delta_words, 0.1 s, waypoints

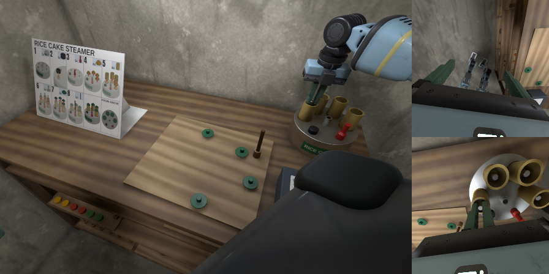R 349 374 546, 0 100 0, 97 0 -25, 10. L -292 245 43, 0 100 0, 61 0 79, 110. Base. Head -36 45. Camera 536, 0 71 71, 100 0 0

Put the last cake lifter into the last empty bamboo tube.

R up 1 tipaway 0 open 12 L right 0 cw 1 B500500500 E504499
